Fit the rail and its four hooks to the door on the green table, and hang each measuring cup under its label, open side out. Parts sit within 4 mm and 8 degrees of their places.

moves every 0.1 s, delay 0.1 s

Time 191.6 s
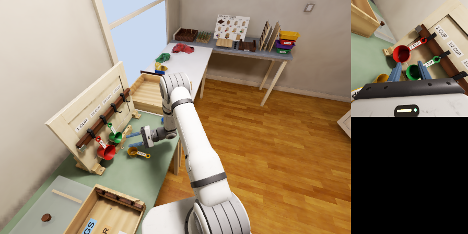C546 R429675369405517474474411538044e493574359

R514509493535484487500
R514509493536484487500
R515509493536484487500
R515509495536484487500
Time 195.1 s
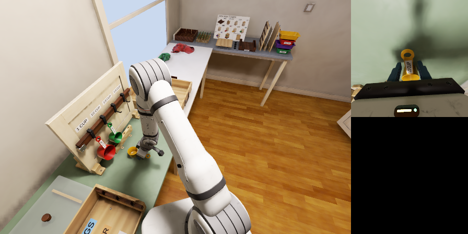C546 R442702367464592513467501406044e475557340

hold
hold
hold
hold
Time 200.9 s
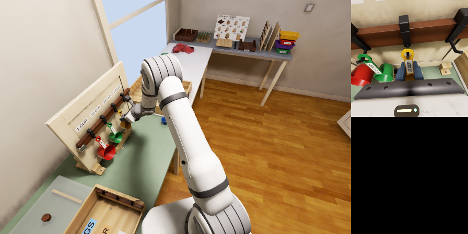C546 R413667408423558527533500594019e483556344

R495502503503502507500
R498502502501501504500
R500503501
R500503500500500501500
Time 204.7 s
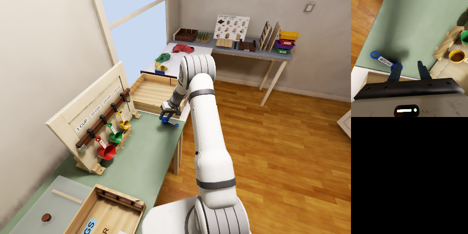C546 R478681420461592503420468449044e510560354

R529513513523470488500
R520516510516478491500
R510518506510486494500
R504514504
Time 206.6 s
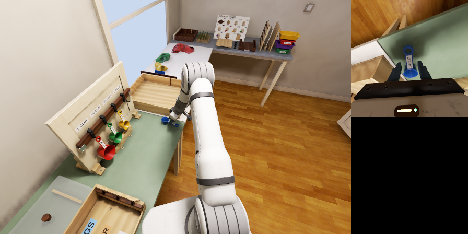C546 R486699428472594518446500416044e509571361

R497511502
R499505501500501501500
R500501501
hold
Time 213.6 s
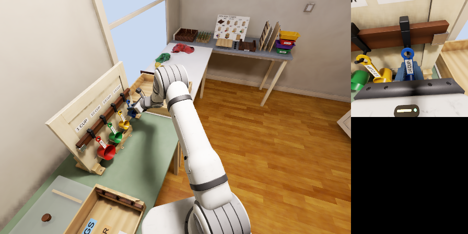C546 R419667431417547530534500594019e489569355

R499503501501501502500
R500502500
R500502499500500500500
hold
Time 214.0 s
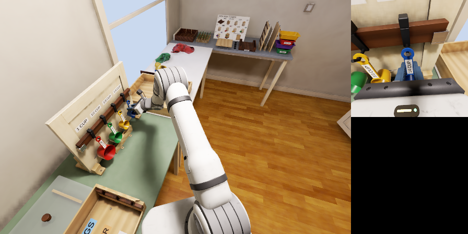C546 R419668431416545531535500594019e489571355

hold
hold
R501501500
hold
R500501500500500500525
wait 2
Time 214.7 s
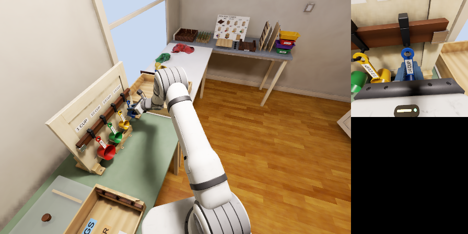C546 R419668431416545531535500594024e489571356

R500500500
hold
hold
hold
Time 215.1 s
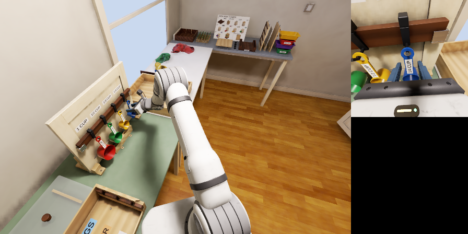C546 R419668431416545531535500594044e489571356

R502499499
R505497498
R512495496
R519493492
R526491487500499501500
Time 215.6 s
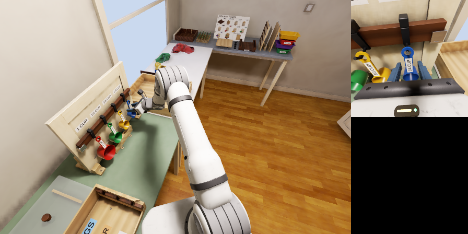C546 R422667430416545531535500594044e492568355

R529490481501499504500
R526489474502498508500
R519487468503498511500
R512484468504498513500
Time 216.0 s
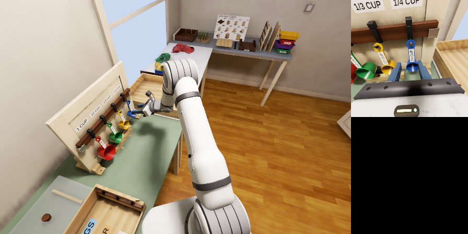C546 R433662421413538531533500594044e498561353

R508485471505498513500
R505489481504499509500
R503494490502499505500
hold
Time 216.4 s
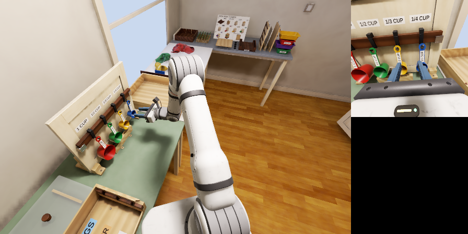C546 R436657410408522531532500595044e500560353

R500500498
hold
hold
hold
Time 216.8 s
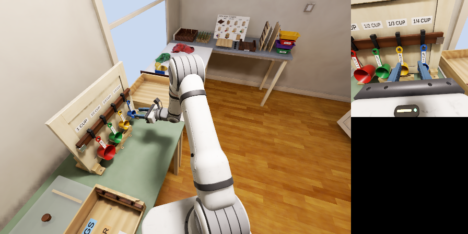C546 R437657410407521530531500595044e500560353

hold
hold
hold
hold
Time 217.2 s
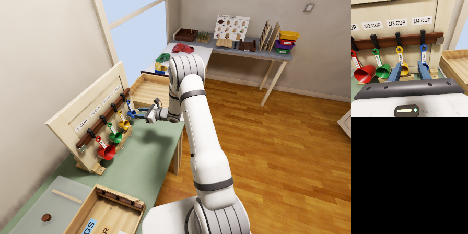C546 R437657410407521530531500595044e500560353

hold
hold
hold
hold
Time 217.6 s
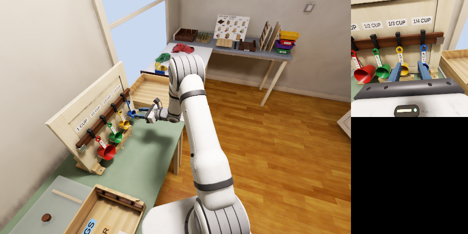C546 R437657410407521530531500595044e500560353

done
